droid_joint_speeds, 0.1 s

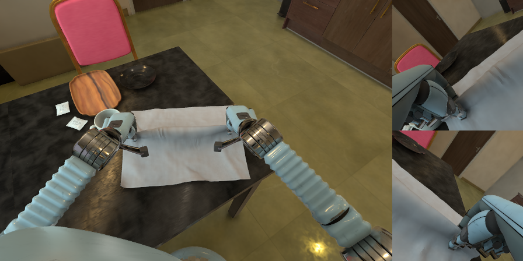R joints 29 23 -43 103 5 -64 39, 529 6 818, 0 0 -100, 95 32 0, 0, tips 18 81 126, 18 96 125, 7 68 80, -10 65 58, -22 62 51. L joints -10 32 -5 125 0 -66 41, 427 310 818, 0 0 -100, -95 -32 0, 0, tips 18 -81 125, 19 -94 126, 6 -67 80, -10 -65 58, -22 -62 51. Torso joints 419. Head 14 54. Camera 109 18 1367, 57 14 -81, 24 -97 0

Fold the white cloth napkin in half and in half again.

[0.24, 0.01, 0.17, 0.13, 0.16, -0.17, -0.05, 1.00, 0.000, 0.000, 0.000, 0.000, 0.000, 0.000, 0.000, 0.000, 0.000, 0.000, 0.000, 0.000, 0.000, 0.000, 0.000, 0.31, 0.15, 0.10, 0.20, 0.13, -0.37, 0.00, 1.00, 0.000, 0.000, 0.000, 0.000, 0.000, 0.000, 0.000, 0.000, 0.000, 0.000, 0.000, 0.000, 0.000, 0.000, 0.000, 0.009, 0.00, 0.00]
